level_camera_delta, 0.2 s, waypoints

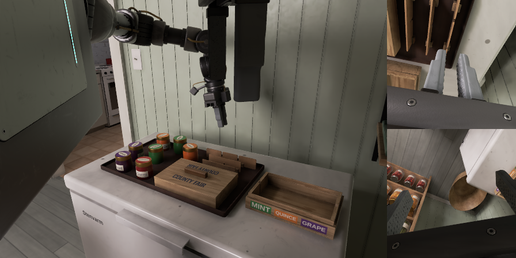R 36 41 269, 0 100 0, -11 0 99, 110. L 94 298 869, 17 98 -12, 56 0 83, 16. Camera 459, -1 34 94, 100 4 0

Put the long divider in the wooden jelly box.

R500500500500500500500 L513534490500500500500
